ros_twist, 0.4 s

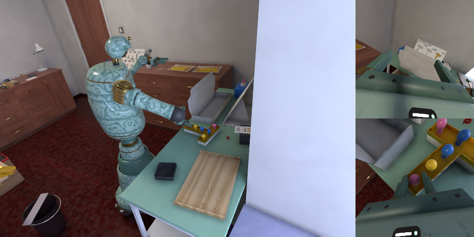R 447 -120 56, 70 2 -72, 4 -100 0, 36. L 462 409 396, 90 -44 -7, -44 -90 7, 110. Base. Camera 81 -1339 882, 20 83 -52, 95 -30 -13

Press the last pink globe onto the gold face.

right_twist: {linear: {x: -0.009, y: 0.001, z: 0.146}, angular: {x: 0.00, y: 0.00, z: 0.00}}
right_gripper: {position: 0.069}
left_twist: {linear: {x: 0.000, y: 0.000, z: 0.000}, angular: {x: 0.00, y: 0.00, z: 0.00}}
left_gripper: {position: 0.110}
cmd_vel: {linear: {x: 0.000, y: 0.000}, angular: {z: 0.000}}
